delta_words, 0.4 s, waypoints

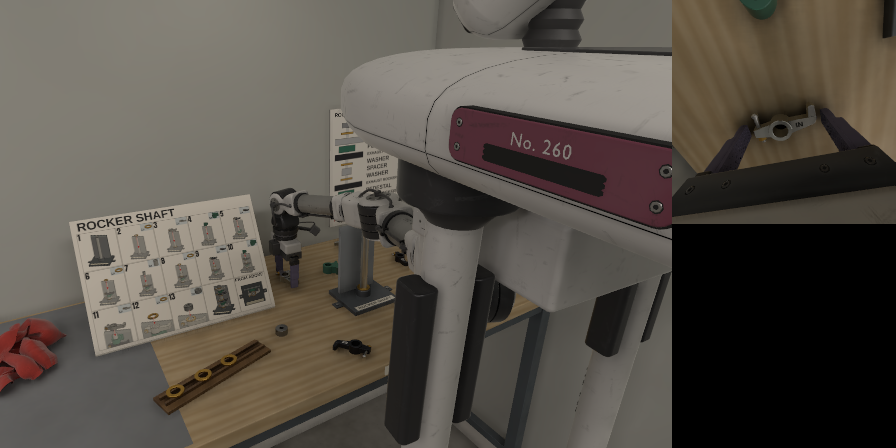R -136 636 1169, -1 100 0, 49 1 -87, 96. Base. Camera 654, 0 38 93, 100 -1 0

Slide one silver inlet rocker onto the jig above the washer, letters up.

R right 1 down 3 tipaway 0 B500500500
